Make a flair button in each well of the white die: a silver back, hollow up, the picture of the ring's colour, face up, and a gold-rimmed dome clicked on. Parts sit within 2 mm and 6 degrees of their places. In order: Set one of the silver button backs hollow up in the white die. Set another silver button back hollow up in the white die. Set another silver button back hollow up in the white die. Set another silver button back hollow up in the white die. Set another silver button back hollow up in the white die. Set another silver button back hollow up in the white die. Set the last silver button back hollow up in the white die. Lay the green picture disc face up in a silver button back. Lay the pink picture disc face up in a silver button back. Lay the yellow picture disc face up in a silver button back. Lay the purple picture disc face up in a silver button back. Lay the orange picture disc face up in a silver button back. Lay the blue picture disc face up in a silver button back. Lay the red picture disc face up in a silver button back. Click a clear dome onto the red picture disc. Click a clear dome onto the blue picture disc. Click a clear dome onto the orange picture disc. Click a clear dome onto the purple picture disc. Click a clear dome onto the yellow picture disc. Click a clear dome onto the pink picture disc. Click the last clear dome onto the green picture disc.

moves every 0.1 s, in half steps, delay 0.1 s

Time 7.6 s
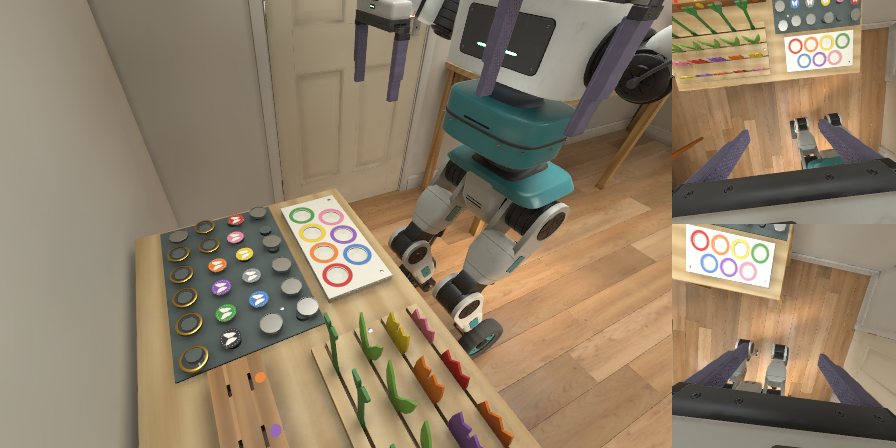C542 R523567440500600500454500589128e505511512 L563543354500600500453500588128e635484336

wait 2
L496502498499500502500
L490504493499500506500
L484504486498500508500
L478506481497502512500e509502500
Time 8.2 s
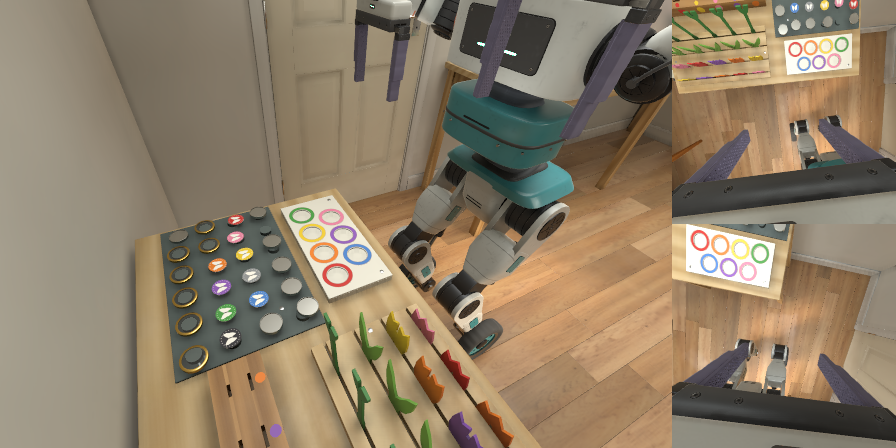C542 R523567440500600500454500589128e505511512 L561544353497600500453499589128e636484336

L473508478495502515500e512502499
L467508471493502519500e515506496
L461506466493504523500e516508494
L456504462493506525500e519510493
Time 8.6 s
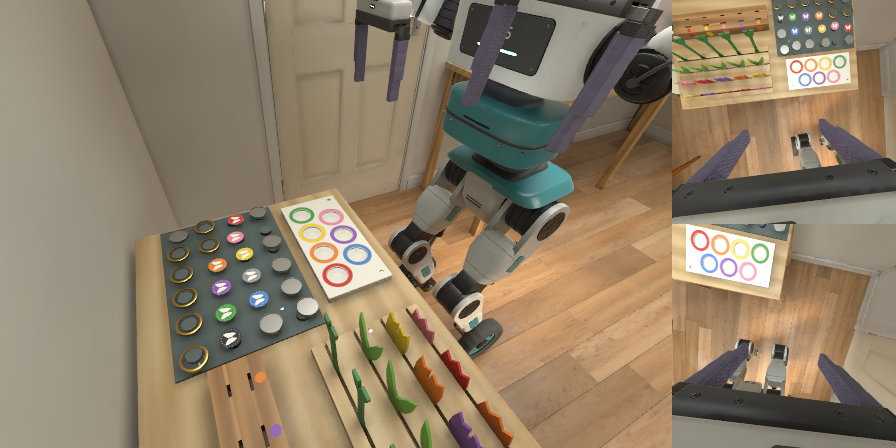C542 R523567440500600500454500589128e505511512 L555545347485599496455497589128e638485335

L453504458489506528500e521510492
L450500456486508531500e523512493
L449494454485510533500e524514491
L447492453484514534500e527516490
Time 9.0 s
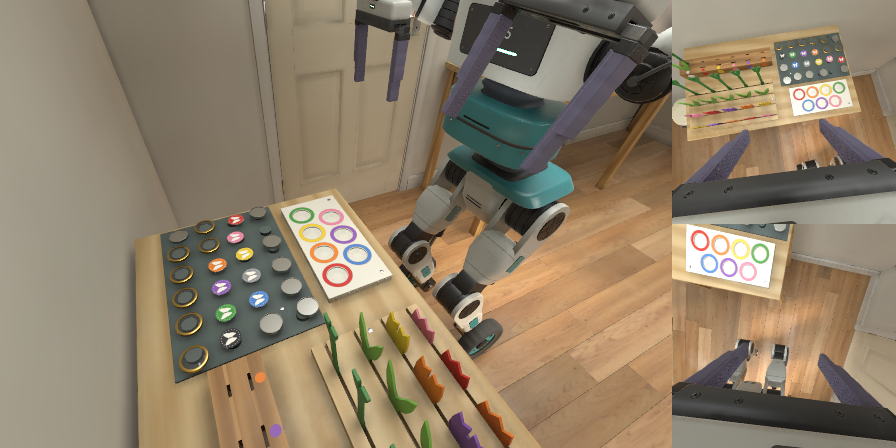C542 R523567440500600500454500589128e505511512 L542546337460591488463496593128e643488333

L444486454483516536500e527518490
L444480458480518537500e527520490
L447474466478520538500e529522489
L450470474476524542500e531524490
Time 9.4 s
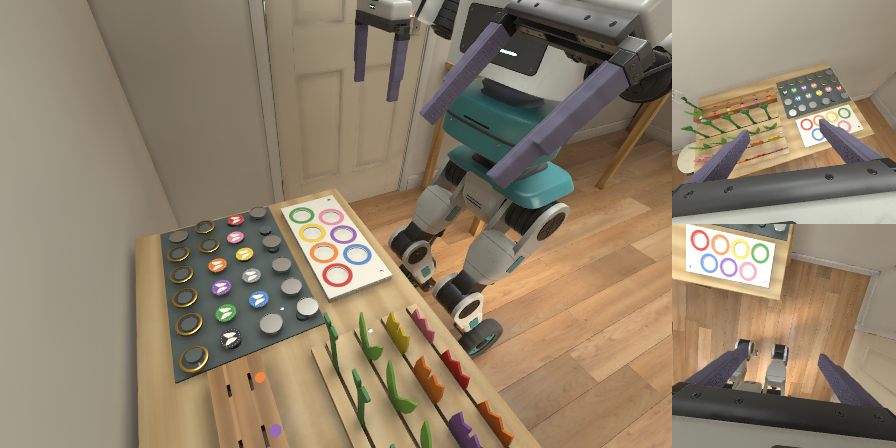C542 R523567440500600500454500589128e505511512 L532542329438577484475500597128e647491332

L454464485475528544500e531528490
L458458496473530543500e529530489
L465452508469532543500e529532489
L477442516464536545500e533534491
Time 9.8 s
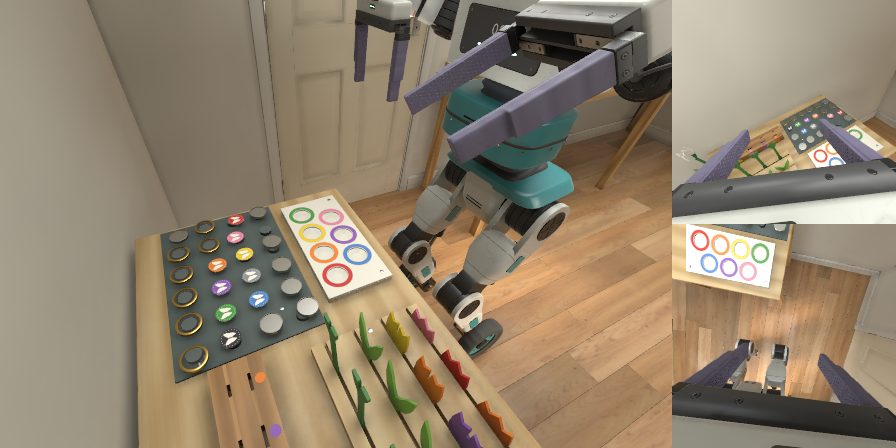C542 R523567440500600500454500589128e505511512 L522534326414550488494515599128e654497329

L492428516453536549500e539540492
L508416511441534550500e545544494
L523414508433530548500e544546496
L533422509428524546500
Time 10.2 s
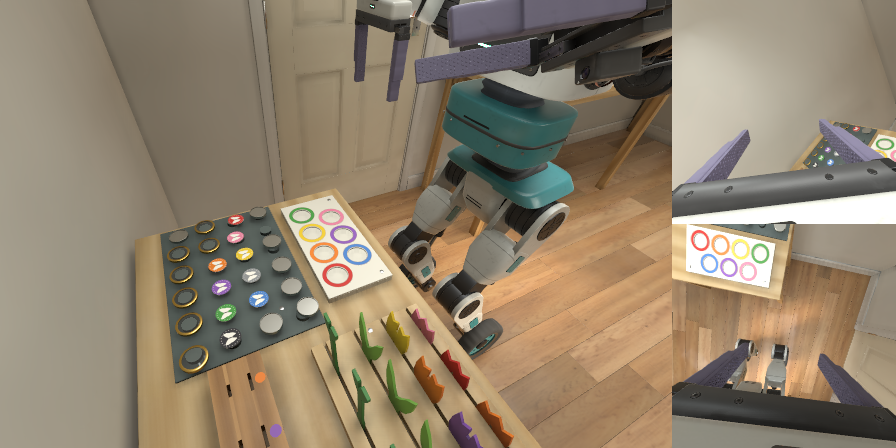C542 R523567440500600500454500589128e505511512 L522515329400509502507559580128e665507328

L538438522425524542500
L541456539424524539500e527554495
L542476557423526537500e519558491
L541496572422528534500e511556490
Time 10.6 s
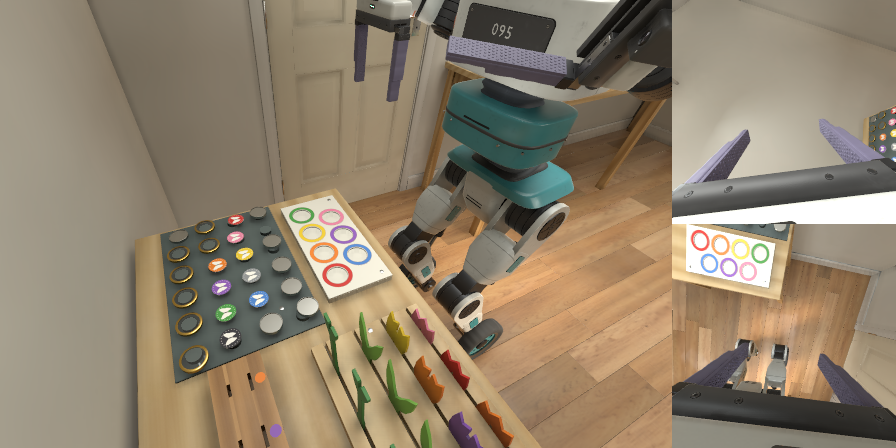C542 R523567440500600500454500589128e505511512 L530506336403487520496591540128e670516327

L539518582423530532500e503554488
L539538591422534530500e495550487
L540558594422536530500e489544486
L541576592423538528500e483542483
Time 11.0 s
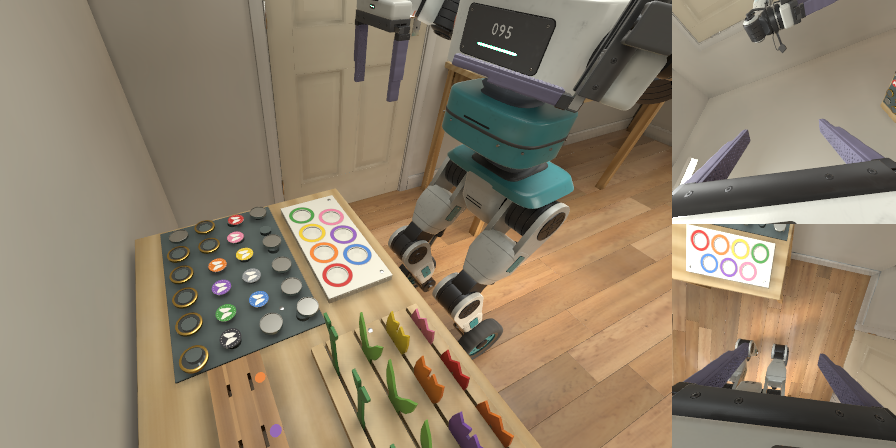C542 R523567440500600500454500589128e505511512 L540513357418487555472594479128e670530324

L542590588425540524500e477536483
L543602578425542522500e472530485
L543612564426544521500
L541618550427544519500e464526483
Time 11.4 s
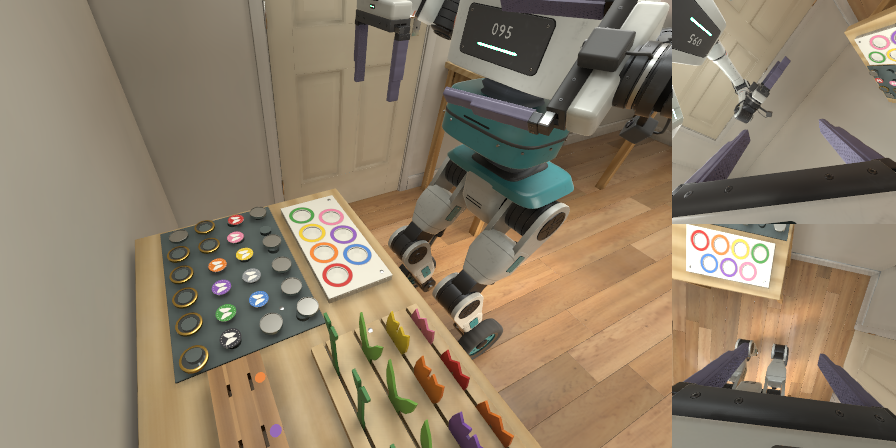C542 R523567440500600500454500589128e505511512 L548532373437509577447568448128e667535322

Re502496501 L540622532429544515500e463514485
L540620514430544512500e464508483
L543628498422548512500e457504484
Re502498501 L536614479430544507500e459496488
